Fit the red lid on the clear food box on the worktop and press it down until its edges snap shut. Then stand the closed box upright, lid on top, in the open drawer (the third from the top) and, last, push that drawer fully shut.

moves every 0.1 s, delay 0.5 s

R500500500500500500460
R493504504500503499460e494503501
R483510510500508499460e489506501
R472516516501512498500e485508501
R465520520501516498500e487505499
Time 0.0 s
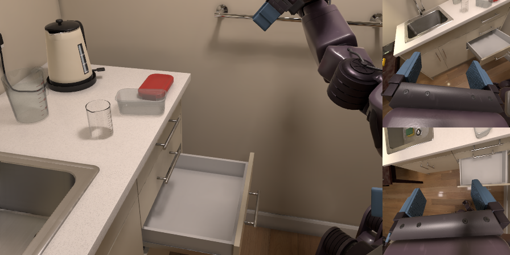C532 R539572482435575490512523597094e591576561 L570599360417529548556542571094e648645288

R461522521501518497468e493497498
R460523522501519497500e496491496
R460523523501519498500e494489495
R461523524501519498500e490490495
R463523525501519497500e487491494
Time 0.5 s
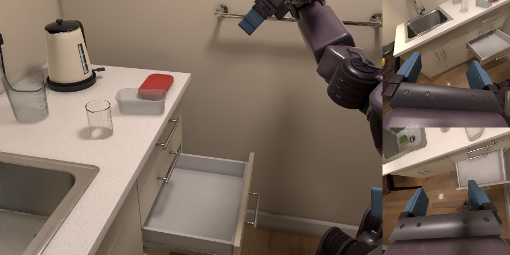C532 R528579488436577502528522593068e586579561 L570599360417529548556542571094e648645288

R465523526501519497500e485492494
R466524527501518498500e486494494
R469523530501518498500e486495494
R473523532501519497500e487494494
R476523533501519497500e489492493
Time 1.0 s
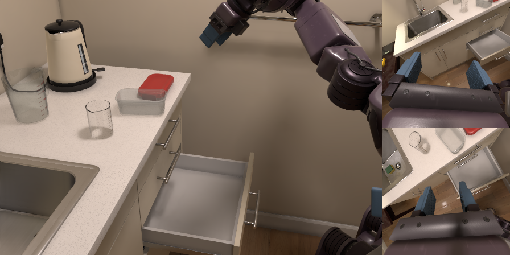C532 R509590499444580521557518580050e583575559 L570599360417529548556542571094e648645288

R478523535501519497500e489494494
R480522537501519498500e489498495
R483523540501519498500e489500496
R486523541501518497500e489501497
R489522542501518497500e490501497
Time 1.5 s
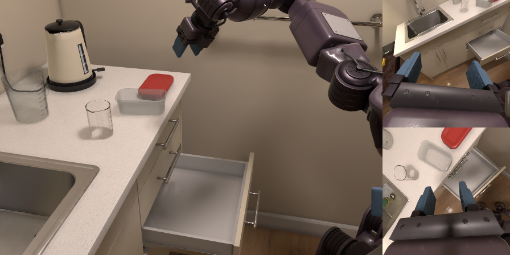C532 R491604516461582541583512554050e574571555 L570599360417529548556542571094e648645288

R491523544501518497500e489502496
R491524544501519497500e488504496
R492523544501519497500e486505496
R493522543501518498500e484506496
R493521542501517498500e482508495
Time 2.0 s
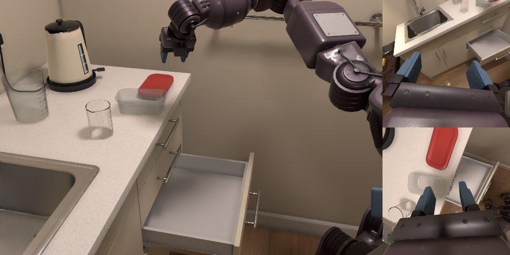C532 R483616537482583553597507523050e568571553 L570599360417529548556542571094e648645288

R493518534501514498500
R495514525501510498500
R498507515500506499500
hold
hold
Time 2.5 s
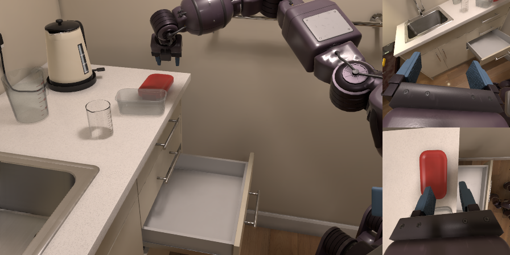C532 R479629561505582556599502489050e560574550 L570598360417529548556542571094e648645288

hold
R500502500
R500511502
R500522503500501500500
R500531504
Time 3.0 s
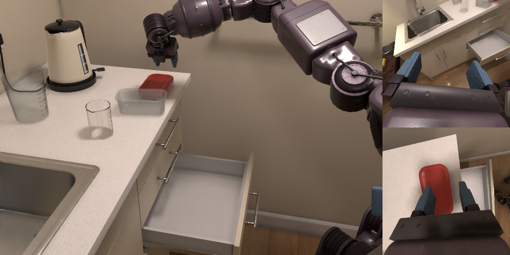C532 R477633568512582556598500479050e556576549 L570599360417529548556542571094e648645288

R500534504
R501529504
R501521503
R500511502
hold
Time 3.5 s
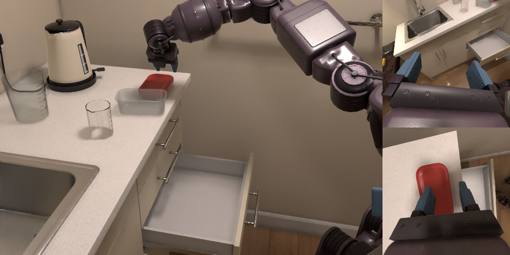C532 R477641569513582556598500478050e554577548 L570599360417529548556542571094e648645288

hold
hold
R500501499
R500502499
R500504500
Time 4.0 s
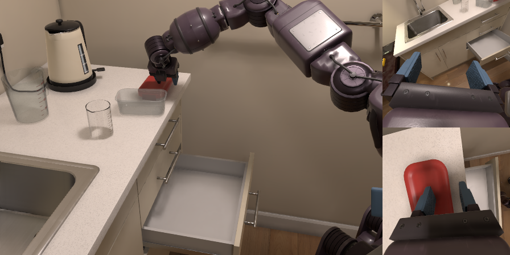C532 R477650571512582556598500479050e552579547 L570599360417529548556542571094e648645288

R500504500
R500500500
hold
hold
hold
hold
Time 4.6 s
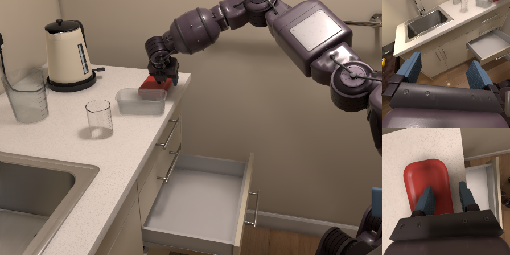C532 R478651571512582556598500479050e552579547 L570599360417529548556542571094e648645288

hold
R500500500500500500460
R500500500500500500460
R500500500500500500460
R500500500500500500460
R500500500500500500472
hold
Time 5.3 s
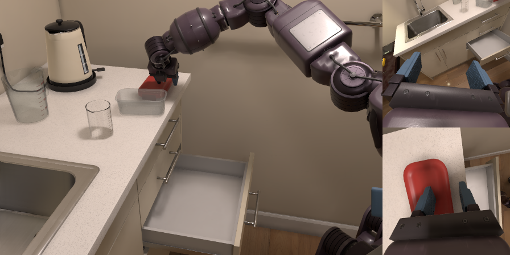C532 R477651571512582556598500479050e552579547 L570599360417529548556542571094e648645288

hold
hold
hold
hold
R500485500
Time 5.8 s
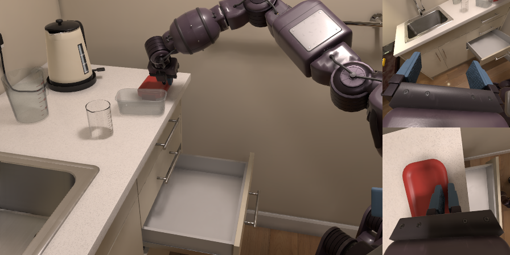C532 R477651571512582556598500479011e552579547 L570599360417529548556542571094e648645288

R500469500
R499460498500496500500
R497462494500490500500
R494473492501485500500
R494485490501483500500
R493492489500482500500
R493495489499482501500e510498504
R493497489500481501500e510499505
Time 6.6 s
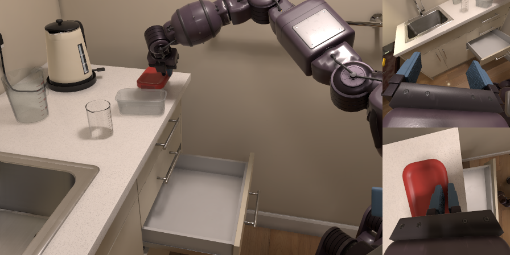C532 R477638570510582556598500483011e557575548 L570599360417529548556542571094e648645288

R493499488500481500500
R493498488500482500500
R493499488500482500500
R493500488500482501500
R494499488500482501500
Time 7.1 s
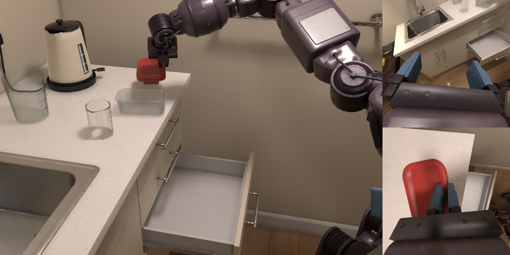C532 R474631565494582557599500511011e561572550 L570599360417529548556542571094e647645288

R494498489500481500500
R493499488500481500500
R493500488500482500500
R494499487500482500500
R494498487499482501500e507503504
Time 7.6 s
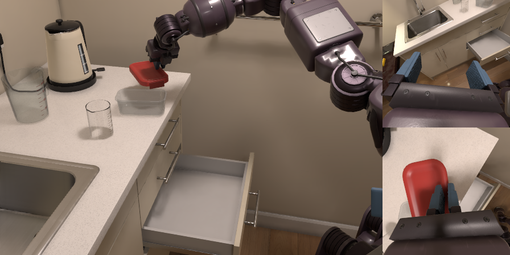C532 R470631558473582551588500547011e566571551 L570599360417529548556542571094e648645288

R494499487499482501500
R494500487500481500500
R494499487500481500500
R494498488500482500500
R494498488500482500500
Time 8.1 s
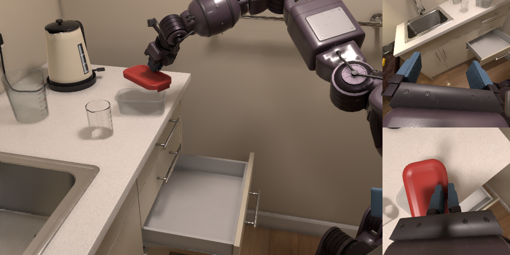C532 R467630551457582539567500574011e569570552 L570599360417529548556542571094e648645288

R494499487500482500500
R495499487499482501500
R496499488499483501500
R496499489500485500500
R497499492500489500500
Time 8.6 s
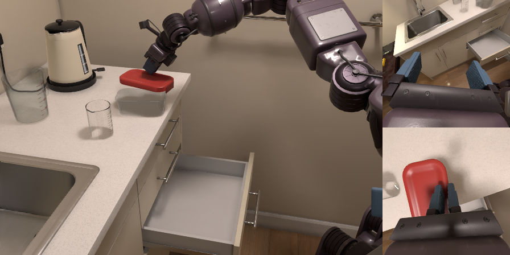C532 R464630545448582523541500591011e570571553 L570599360417529548556542571094e647645288

R498500495500493500500
hold
R500500499500499500500
hold
hold
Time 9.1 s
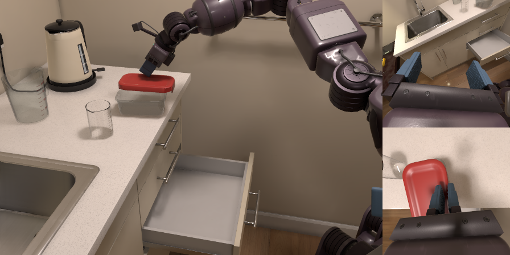C532 R461629537443582504508500600011e570573554 L570599360417529548556542571094e647645288

R495503503501500503500
R491506505502501505500e496504500
R491509505502501505500
R493509503502501504500
R497509502501500503500
R499509501
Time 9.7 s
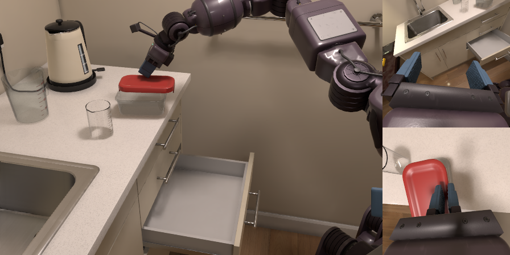C532 R460629537442582502503500600011e570573554 L570599360417529548556542571094e647645288

R499506501500500500500
hold
hold
hold
hold
